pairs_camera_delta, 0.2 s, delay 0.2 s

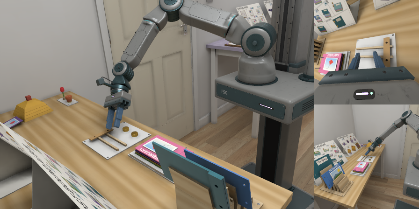R -164 76 971, -13 92 -37, -70 18 69, 40. Base. Camera 515, -9 -91 -41

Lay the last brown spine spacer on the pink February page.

position x=-33 y=-1 z=+28 rotation rx=+6.0 ry=+0.1 rz=+22.1
